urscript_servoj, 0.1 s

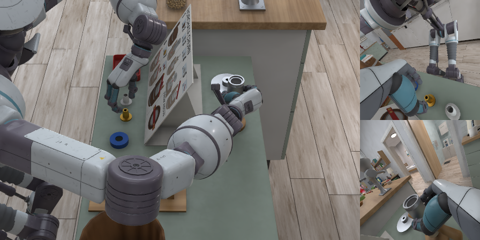R joints -46 142 64 100 126 -1 37, 800 80 898, -17 86 -49, 98 20 2, 41, tips 24 26 153, 30 87 154, 6 88 154. L joints 128 60 -98 132 122 -68 -69, 441 130 845, 0 -1 -100, 68 73 0, 52, tips 22 -21 153, 30 -94 154, 6 -94 154. Torso joints 295. Base. Camera 535 -1176 2013, 5 72 -70, 100 -7 0
servoj([-0.8067, 2.4758, 1.1239, 1.7474, 2.2009, -0.0245, 0.6544]) # right
rq_move(167) # right
set_thumb([0.024, 0.026, 0.153]) # right
set_index([0.030, 0.087, 0.154]) # right
set_middle([0.006, 0.088, 0.154]) # right
servoj([2.2357, 1.0482, -1.7142, 2.2999, 2.1247, -1.1945, -1.2113]) # left
rq_move(143) # left
set_thumb([0.022, -0.021, 0.153]) # left
set_index([0.030, -0.094, 0.154]) # left
set_middle([0.006, -0.094, 0.154]) # left
set_torso([0.295])
set_base([0.000, 0.000, 0.0000])

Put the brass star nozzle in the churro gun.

servoj([-0.8167, 2.4794, 1.1244, 1.7407, 2.2026, -0.0344, 0.6550]) # right
rq_move(198) # right
set_thumb([0.027, 0.076, 0.133]) # right
set_index([0.029, 0.054, 0.142]) # right
set_middle([0.007, 0.070, 0.148]) # right
servoj([2.2302, 1.0517, -1.7146, 2.2974, 2.1229, -1.1910, -1.2182]) # left
set_thumb([0.022, -0.022, 0.153]) # left
set_middle([0.006, -0.093, 0.154]) # left
set_base([0.000, 0.000, -0.0001])
